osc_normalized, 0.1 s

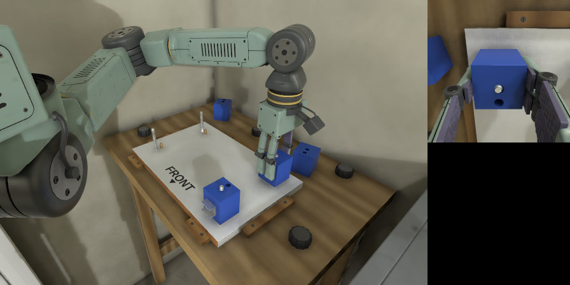R 564 -252 64, 0 0 -100, -89 46 -1, 49. Base. Camera 101 -323 410, 76 36 -54, 42 -91 -2

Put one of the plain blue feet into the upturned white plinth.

[-0.001, -0.001, -0.014, 0.000, 0.000, 0.000, 0.34, 0.000, 0.000, 0.000]
